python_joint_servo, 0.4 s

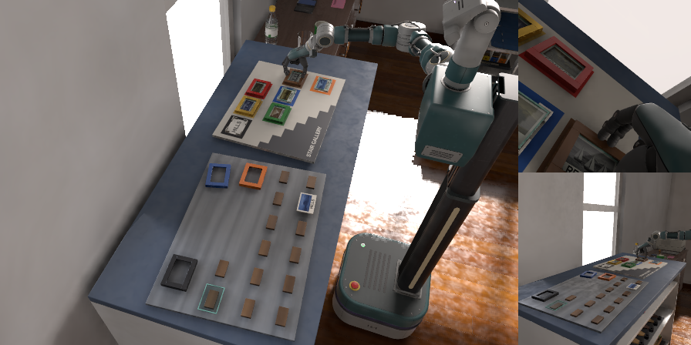R joints 50 68 -56 83 67 -50 16, 599 -422 43, -1 0 -100, 100 -2 -1, 52, tips 15 13 125, 24 80 126, 6 80 125, -10 40 66, -21 39 60. Torso joints 714. Base. Camera 263 1086 1144, 20 -63 -75, -95 -32 1
arm.servo_j([0.880, 1.188, -0.973, 1.450, 1.163, -0.865, 0.286])
arm.gripper.move(0.052)
arm.move_thumb(0.015, 0.013, 0.125)
arm.move_index(0.024, 0.080, 0.126)
arm.move_middle(0.006, 0.080, 0.125)
arm.move_ring(-0.010, 0.040, 0.066)
arm.move_little(-0.021, 0.039, 0.060)
torso.move(0.714)
base.move(0.000, 0.000, 0.000)

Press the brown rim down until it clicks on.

arm.servo_j([0.860, 1.170, -0.979, 1.420, 1.159, -0.837, 0.275])
arm.gripper.move(0.053)
arm.move_thumb(0.015, 0.012, 0.125)
arm.move_index(0.024, 0.081, 0.126)
arm.move_middle(0.006, 0.081, 0.125)
arm.move_little(-0.021, 0.040, 0.060)
